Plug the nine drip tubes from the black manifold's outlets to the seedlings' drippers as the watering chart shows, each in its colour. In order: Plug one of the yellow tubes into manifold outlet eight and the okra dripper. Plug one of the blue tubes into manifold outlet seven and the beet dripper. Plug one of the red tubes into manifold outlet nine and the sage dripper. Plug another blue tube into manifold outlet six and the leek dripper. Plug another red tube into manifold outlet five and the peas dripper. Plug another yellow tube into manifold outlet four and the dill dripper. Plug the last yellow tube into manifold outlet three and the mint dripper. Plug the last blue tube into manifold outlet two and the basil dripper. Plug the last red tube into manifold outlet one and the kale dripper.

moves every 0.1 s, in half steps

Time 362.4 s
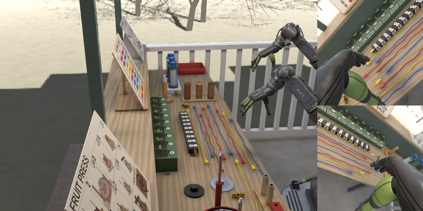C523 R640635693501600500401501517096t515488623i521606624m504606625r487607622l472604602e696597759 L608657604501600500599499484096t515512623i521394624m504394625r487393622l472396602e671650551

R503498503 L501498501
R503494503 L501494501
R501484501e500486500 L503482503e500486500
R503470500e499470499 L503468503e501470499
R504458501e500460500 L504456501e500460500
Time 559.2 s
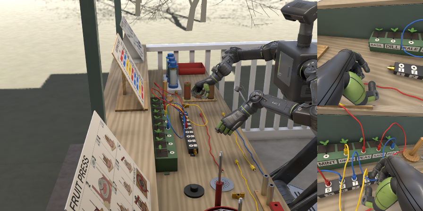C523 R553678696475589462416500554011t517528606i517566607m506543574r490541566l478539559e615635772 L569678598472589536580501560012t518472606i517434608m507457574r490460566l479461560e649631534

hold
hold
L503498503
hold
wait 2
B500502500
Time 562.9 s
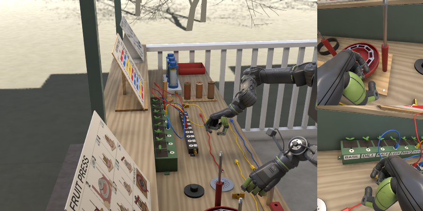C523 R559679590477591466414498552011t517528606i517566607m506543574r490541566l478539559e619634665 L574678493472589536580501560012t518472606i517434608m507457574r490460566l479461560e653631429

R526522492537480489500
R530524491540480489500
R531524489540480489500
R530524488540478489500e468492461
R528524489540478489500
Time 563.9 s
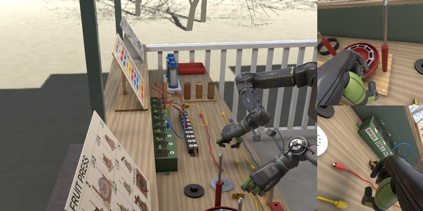C523 R576694587498593537400495507011t517528606i517566607m506543574r490541566l478539559e604635643 L574678493472589536580501560012t518472606i517434608m507457574r490460566l479461560e653631429

R536536491543486492500e477510427
R538540491544490494500e477508416
R538544491545492495500e480508408
R533538493537494498500e483496413
R524528496525498500500e488488428
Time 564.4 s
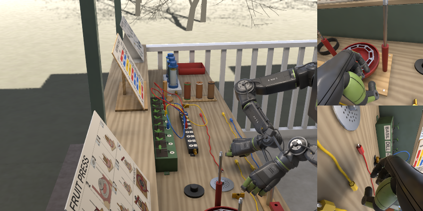C523 R586704585497571570400500496011t517528606i517566607m506543574r490541566l478539559e598636620 L574678493472589536580501560012t518472606i517434608m507457574r490460566l479461560e653631429

R511512500e495490457
R504502501503500500500
hold
hold
hold
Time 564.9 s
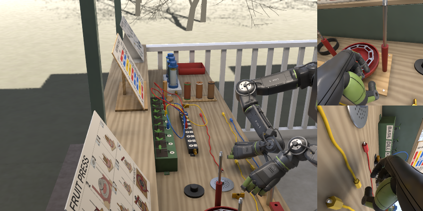C523 R587706585497567574400500496011t517528606i517566607m506543574r490541566l478539559e597635615 L574678493472589536580501560012t518472606i517434608m507457574r490460566l479461560e653631429

hold
R503498503
R501500504
hold
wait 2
R501510507
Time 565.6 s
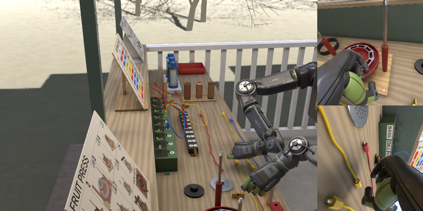C523 R587706586497567574400500496011t517528606i517566607m506543574r490541566l478539559e597635616 L574678493472589536580501560012t518472606i517434608m507457574r490460566l479461560e653631429

R503522511
R503530514
R504532513500500500500
R504530510
R501522504
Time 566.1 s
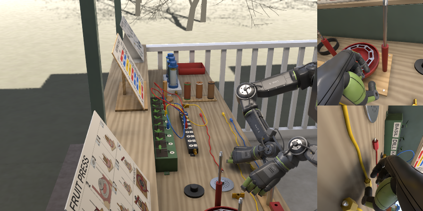C523 R587714588497567574400500496011t517528606i517566607m506543574r490541566l478539559e599639616 L574678493472589536580501560012t518472606i517434608m507457574r490460566l479461560e653631429

R501516501
R501512501
Rt501504501i500496501
hold
hold
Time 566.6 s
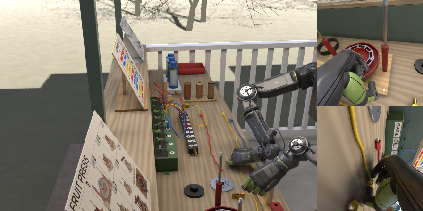C523 R587715588496567574400499496009t516530606i518565607m506543573r490541566l478539559e599640616 L574678493472589536580501560012t518472606i517434608m507457574r490460566l479461560e653631429

Rt502503500i501495500
Rm500501501
hold
Rt502497500i501495500
hold
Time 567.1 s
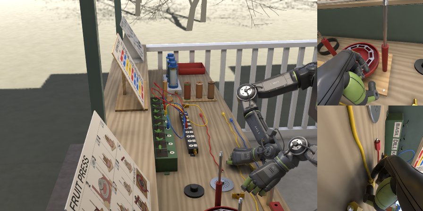C523 R587715588496567574400498497006t516533606i518563607m506544574r490541566l478539559e599640616 L574678493472589536580501560012t518472606i517434608m507457574r490460566l479461560e653631429

hold
Rt501502500i500497499
Rt502511496i502490495m500500498r500500498l500501498
Rt503519491i504483490m500500497r500500497l501500497
R508510500t503519490i504481489l501501497
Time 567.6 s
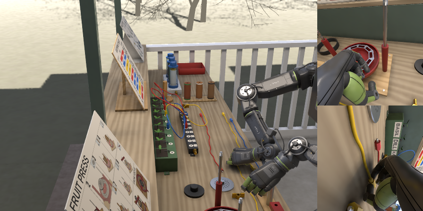C523 R586715588496567574400498497003t517535604i518562606m506544572r490541564l478539558e599640616 L574678493472589536580501560012t518472606i517434608m507457574r490460566l479461560e653631429

Ri504481490m500500497r500500497l501501497
Rt503516492m500500497r500500497
Rm500500497l500500498
R507506502m500500497r500500497l500500498
R507490499
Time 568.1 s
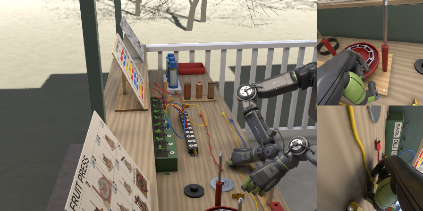C523 R587715588497567574400499496000t517538604i518561606m506544568r490541560l479540554e599640616 L574678493472589536580501560012t518472606i517434608m507457574r490460566l479461560e653631429

R507472499i504480489m500500497r500501497l500501498e493480498
R503458497t501514491i503483490m500500497l500501498
R503458497t500510494i503487493r500501497
R503474500t499506496i501491495m500500497l500501498
R501490501t499505497i499492496m500501498r500501498
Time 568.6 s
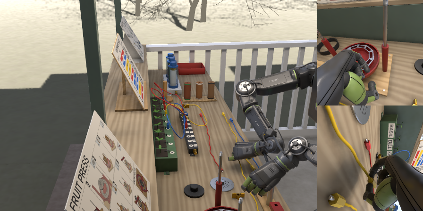C523 R588708587497567574400500496001t518536605i521560607m506544564r490542556l478541551e598636617 L574678493472589536580501560012t518472606i517434608m507457574r490460566l479461560e653631429

Ri498493496
Rr500502500
Rt501509496i502491496 B500499500
B500492500
B500480500
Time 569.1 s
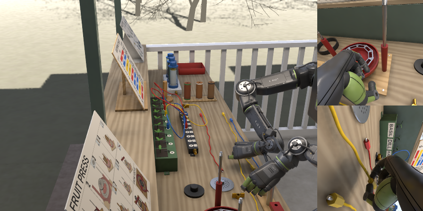C523 R587707588497567575400500496002t518535605i519559607m506545563r490544556l478542550e597635618 L574678493472589537580500560012t518472606i517434608m507457574r490460566l479461560e653631430

B500465500
B500453500
B500445500
B500442500
B500442500
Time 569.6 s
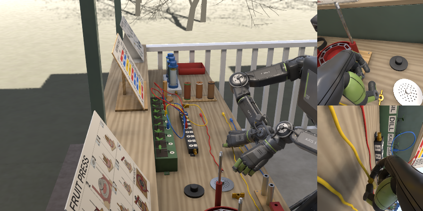C523 R586708618497567574400500496002t518535605i519559607m506545563r490544556l478542550e596635644 L573677524472589536580501560012t518472606i517434608m507457574r490460566l479461560e651631456

B500445500
B500453500
B500465500
B500478500
hold
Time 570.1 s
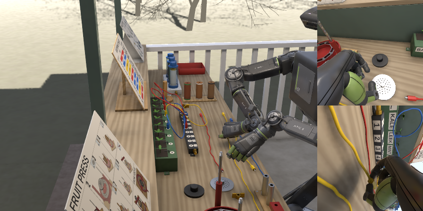C523 R585708638497567574400500496002t518535605i519559607m506545563r490544556l478542550e595635666 L572677544472589536580501560012t518472606i517434608m507457574r490460566l479461560e651631478

hold
hold
hold
hold
hold
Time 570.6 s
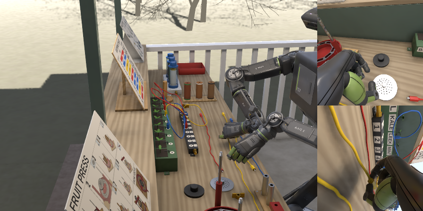C523 R585707637497567574400500496002t518535605i519559607m506545563r490544556l478542550e595635666 L572678542472589536580501560012t518472606i517434608m507457574r490460566l479461560e651631478

hold
hold
hold
hold
hold
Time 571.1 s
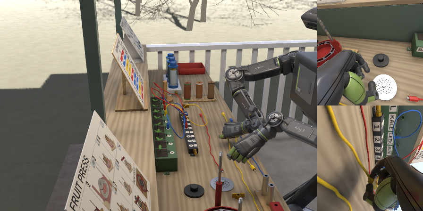C523 R585707637497567574400500496002t518535605i519559607m506545563r490544556l478542550e595635666 L572678542472589536580501560012t518472606i517434608m507457574r490460566l479461560e651631478

R501498524 L504502513492504497500
R501500547 L508508523480510494500
R499500565 L511514531472516491500
R500500578 L514518537468518490500
R499500582e509476564 L515520538466518488500
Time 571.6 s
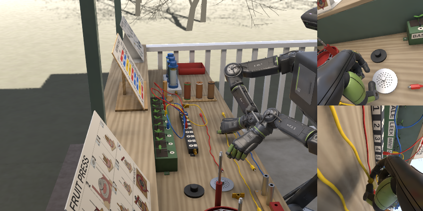C523 R585708650497567574400500496002t518535605i519559607m506545563r490544556l478542550e596633678 L574681547481596521586506551012t518472606i517434608m507457574r490460566l479461560e642635483

R499500582e512474564 L516522537465520487500
R500500581e516476565 L515522536463520488500
R502502582e522480565 L515522538463518488500
R499500582e526478567 L515522538466518488500
R499500582e534484573 L515522538466520488500
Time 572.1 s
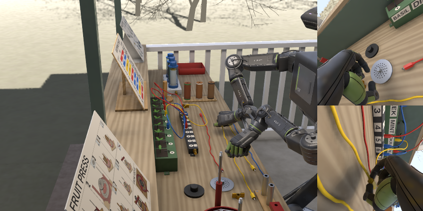C523 R584708674497567574400500496002t518535605i519559607m506545563r490544556l478542550e601626696 L579689557495599488595509529012t518472606i517434608m507457574r490460566l479461560e627639495

R500500581e548498581 L516524537465520487500
R500500581e562508587 L516522537465518487500
R500502581e568506585 L516524537465518490500
R500502581t501510496i501490495l500500501e570502575 L516528537465516490500
R500500581t501509496e577502571 L518530536462514489500
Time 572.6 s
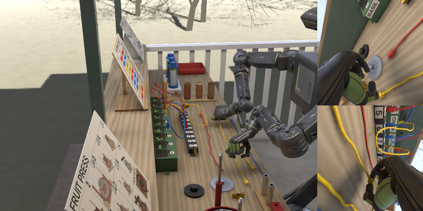C523 R584709697497567574400500496002t518535605i519559607m506545563r490544556l478542551e618627718 L583696566501589455599504510012t518472606i517434608m507457574r490460566l479461560e614643512

R499498579i501491495e581502564 L521534536462512489500e451492587
R499500579e578502555 L522538534461510491500e439456604
R499500576t500509496e574500545 L522536529460506494500e443446616
R500498564e560498533 L517528520469502497500e463458603
R501498544 L513520513479502498500e482478576
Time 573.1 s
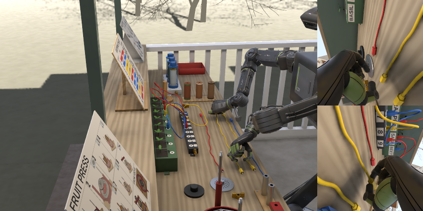C523 R583710717497567574400500496002t518535605i518559607m506545563r490544556l478542551e638627732 L588704573502569428600500503012t518472606i517434608m507457574r490460566l479461560e601635540

R500496520 L508512506489500500500e494494540
R503496503
hold
hold
hold
hold
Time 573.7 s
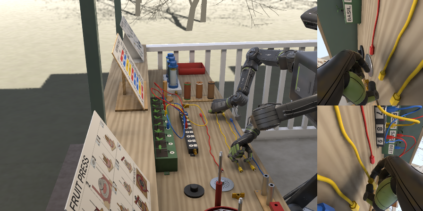C523 R583710718497567574400500496002t518535605i518559607m506545563r490544556l478542551e640626733 L588705573502567426600500503012t518472606i517434608m507457574r490460566l479461560e600635545

hold
R501496496
hold
hold
hold
L500510494
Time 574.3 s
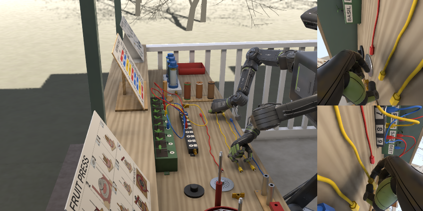C523 R583709718497567574400500496002t518535605i518559607m506545563r490544556l478542551e640626733 L588706573502567426600500503012t518472606i517434608m507457574r490460566l479461560e600635545

L497522491500498500500
L497530491500496500500
L497534491501496499500
R501498499 L499530496
L500522497
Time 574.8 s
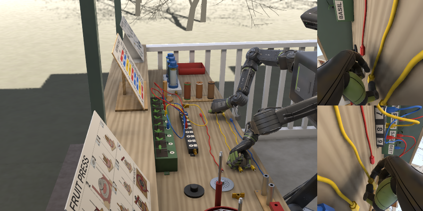C523 R583709718497567574400500496002t518535605i518559607m506545563r490544556l478542551e640626733 L587714572505567426600499506012t518472606i517434608m507457574r490460566l479461560e602639545

L501514499
L501510499
L501510499500500500500t501495500i501505500
hold
hold
